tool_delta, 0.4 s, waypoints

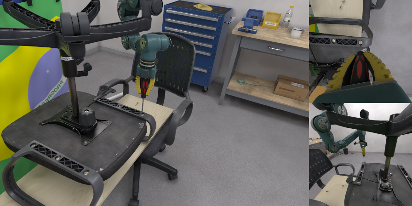R -11 534 895, -6 100 -5, 99 5 -16, 15. Base. Camera 1425, 4 55 84, 100 -7 0

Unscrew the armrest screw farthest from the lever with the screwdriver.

R501500500506505609488 B500500500
